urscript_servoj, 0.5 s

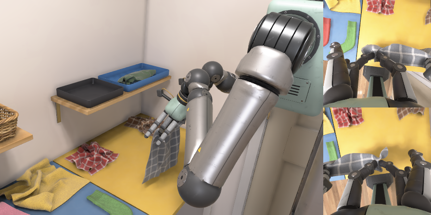R joints 18 23 -60 130 11 -109 145, 414 -48 1074, 43 -4 -90, -8 -100 1, 0, tips 0 -7 146, 23 78 145, 0 11 147, -23 78 145. L joints 10 27 -51 135 11 -105 140, 410 94 1073, 43 3 -90, 8 -100 0, 0, tips 0 6 145, 23 -88 141, 0 -12 148, -23 -78 145. Torso joints 941. Base. Camera -24 854 1549, 47 -79 -41, -84 -54 8
servoj([0.3124, 0.4017, -1.0424, 2.2685, 0.1977, -1.8941, 2.5372]) # right
rq_move(255) # right
set_thumb([0.000, -0.007, 0.146]) # right
set_index([0.023, 0.078, 0.145]) # right
set_middle([0.000, 0.011, 0.147]) # right
set_ring([-0.023, 0.078, 0.145]) # right
servoj([0.1697, 0.4790, -0.8890, 2.3529, 0.1889, -1.8382, 2.4357]) # left
rq_move(255) # left
set_thumb([0.000, 0.006, 0.145]) # left
set_index([0.023, -0.088, 0.141]) # left
set_middle([0.000, -0.012, 0.148]) # left
set_ring([-0.023, -0.078, 0.145]) # left
set_torso([0.941])
set_base([0.000, 0.000, 0.0000])

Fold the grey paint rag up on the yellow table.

servoj([0.2284, 0.2692, -0.8570, 2.0918, 0.2759, -1.8528, 2.2597]) # right
set_thumb([0.000, 0.006, 0.140]) # right
set_middle([0.000, -0.006, 0.139]) # right
set_ring([-0.023, 0.077, 0.145]) # right
servoj([0.1192, 0.3104, -0.7215, 2.1661, 0.2772, -1.8280, 2.1478]) # left
set_thumb([0.000, -0.006, 0.140]) # left
set_index([0.023, -0.089, 0.140]) # left
set_middle([0.000, 0.006, 0.139]) # left
set_ring([-0.023, -0.077, 0.145]) # left
set_base([0.000, 0.000, 0.0001])
